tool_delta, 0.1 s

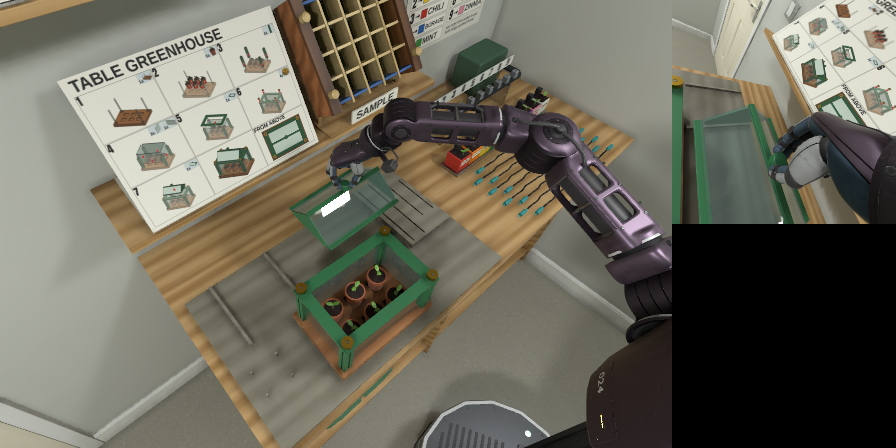R 29 652 607, 0 100 0, -98 0 18, 14, tips 13 24 104, 20 50 106, 5 52 105, -8 35 48, -18 34 43. Base. Camera 926, 1 80 60, 100 -2 0

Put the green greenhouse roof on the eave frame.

R548476494500500501486t501512497i499494498m500494498r500501500l500501500 B500500500
